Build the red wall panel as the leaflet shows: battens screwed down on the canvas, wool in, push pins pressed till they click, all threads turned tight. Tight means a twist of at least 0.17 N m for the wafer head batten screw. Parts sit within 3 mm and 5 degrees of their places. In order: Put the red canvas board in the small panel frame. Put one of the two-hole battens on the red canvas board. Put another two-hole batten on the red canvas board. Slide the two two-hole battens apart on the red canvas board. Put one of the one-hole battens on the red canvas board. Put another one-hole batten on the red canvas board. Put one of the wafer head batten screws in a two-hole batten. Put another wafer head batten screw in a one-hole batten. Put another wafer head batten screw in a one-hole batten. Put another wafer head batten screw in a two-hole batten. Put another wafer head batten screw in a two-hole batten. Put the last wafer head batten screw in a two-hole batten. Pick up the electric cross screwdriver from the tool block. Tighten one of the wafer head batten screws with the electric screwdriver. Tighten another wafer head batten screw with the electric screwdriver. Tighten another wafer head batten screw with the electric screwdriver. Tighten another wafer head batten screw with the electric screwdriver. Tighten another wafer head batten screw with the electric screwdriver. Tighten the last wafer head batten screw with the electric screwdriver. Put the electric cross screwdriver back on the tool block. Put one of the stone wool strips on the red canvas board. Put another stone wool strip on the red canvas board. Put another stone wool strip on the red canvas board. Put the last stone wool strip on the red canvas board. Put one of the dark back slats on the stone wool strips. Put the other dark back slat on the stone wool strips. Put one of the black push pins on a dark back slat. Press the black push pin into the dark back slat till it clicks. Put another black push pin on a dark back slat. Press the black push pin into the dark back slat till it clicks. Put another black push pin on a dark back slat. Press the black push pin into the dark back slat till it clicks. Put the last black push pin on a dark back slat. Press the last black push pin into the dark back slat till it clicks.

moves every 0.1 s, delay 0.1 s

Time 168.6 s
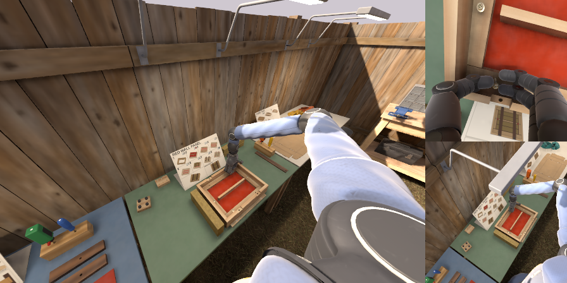C537 R538718439505600505435507425008t500484658i515514659m485515659e610575381

R499503500
R500504499
R500504499e495501502
R500504499
R500503499
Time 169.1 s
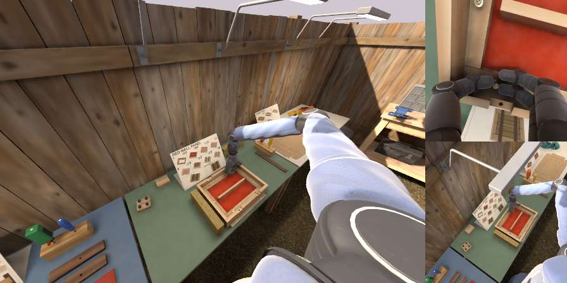C537 R538720440505600506434507425008t500484658i515514659m485515659e609575381

hold
hold
hold
hold
Rt500498500i500502500m500502500
Rt500495501i500505501m500504501
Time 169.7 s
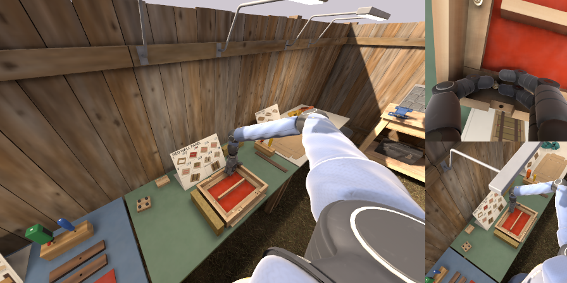C537 R539721440505600505434507425008t500484658i515514659m485515659e609576381

Ri500506501m500505501
hold
Rt500498500i500502500
hold
hold
hold
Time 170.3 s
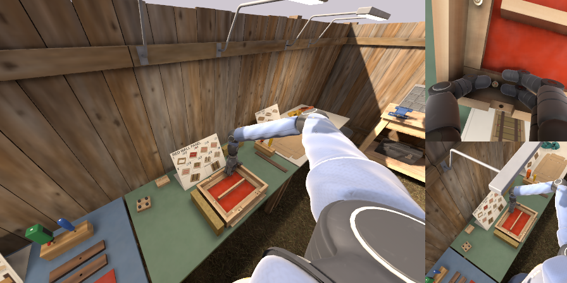C537 R539721440505600505434507425019t500478659i515520660m485520660e609576381

hold
R500491498
R501482497
R502470496
R500464494
R485464489500499500500
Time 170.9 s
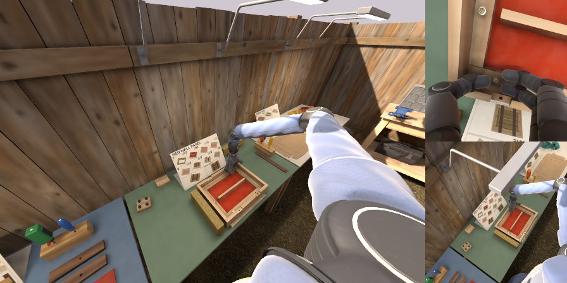C537 R539711438505600506434508425019t500478659i515520660m485520660e613571379

R469473482499497500500
R452484476499496500500e476497512
R443494471499495500500e467502515
R437498467499494500500e462505516
R439499467498494500500e460508515
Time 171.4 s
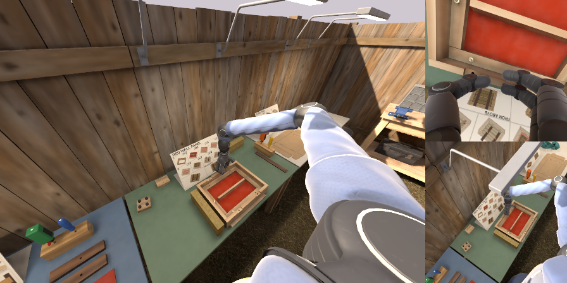C537 R512703424504600505441506419019t500478659i515520660m485520660e602570385

R440498467499495500500e459507514
R439498467499495500500e454506514
R438498467499494501500e451506513
R439498468498494501500
R439498467499495501500
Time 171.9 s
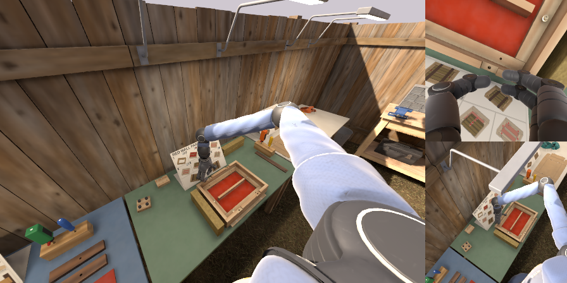C537 R480703407503600504450504414019t500478659i515520660m485520660e578572392

R439499467499495500500
R438498468499495500500e446508505
R437498469499494501500e444507503
R437500475499494501500e441505501
R434503483499494501500
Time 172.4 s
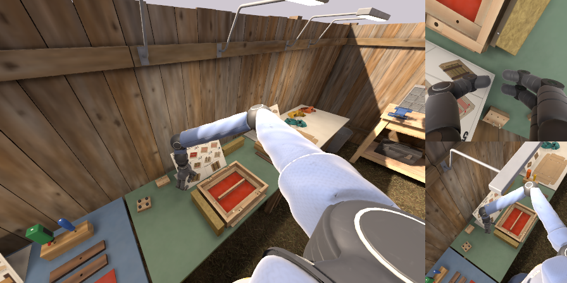C537 R451704393502600502458503409019t500478659i515520660m485520660e549576394

R433504498500494501500
R436507511500494501500
R440510524500494501500
R443511533500494501500
R447511537500495501500e440508482
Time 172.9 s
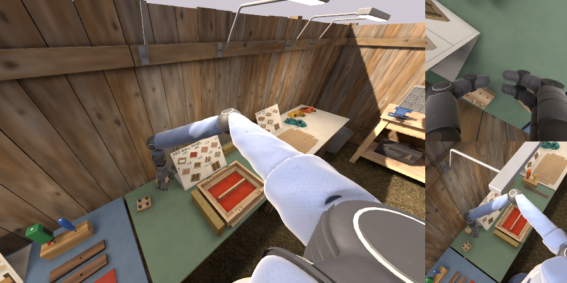C537 R418708401501600500468501405019t500478659i515520660m485520660e516581389

R451510536500495501500e438506479
R457509532501495501500
R464507526502496501500
R475504520502498501500
R482502515502498501500
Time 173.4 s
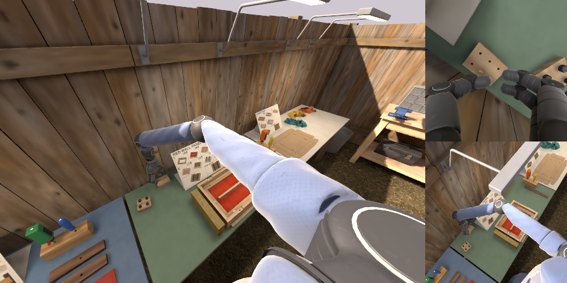C537 R398714416501600499475499403019t500478659i515520660m485520660e489584378

R489501510
R494501505
R497500502501500501500
hold
hold
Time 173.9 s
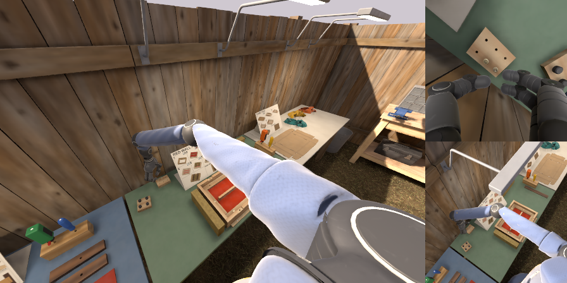C537 R394715419500600500476500403019t500478659i515520660m485520660e484585375

hold
hold
hold
R502499498
hold
hold
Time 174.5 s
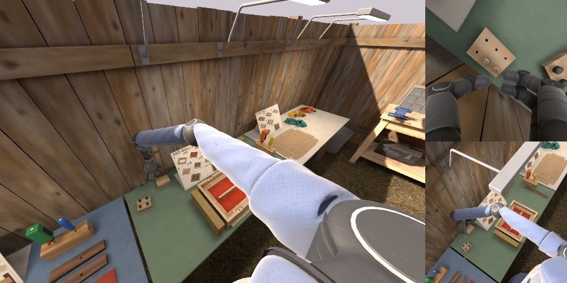C537 R394715419500600500476500403019t500478659i515520660m485520660e485585375

hold
hold
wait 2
R500506499
R500513499
R500517498
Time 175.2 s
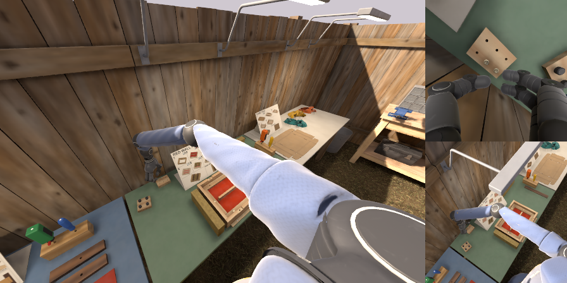C537 R394719419500600500476500403019t500478659i515520660m485520660e483587374

R499515498
R500512498
R500508498
R501505499
R501504498
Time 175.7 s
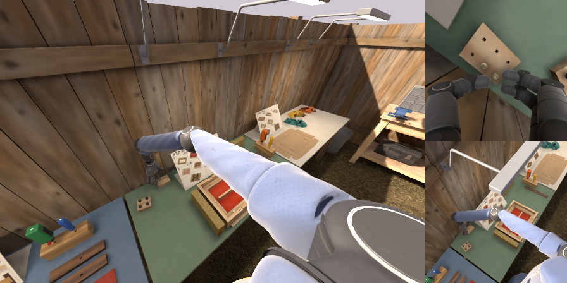C537 R394725419500600500476500403019t500478659i515520660m485520660e481592371

R501502498
hold
hold
Rt500505500i500496500m500496500
Rt500506500i500495500m500495500
Ri500495500m500495500
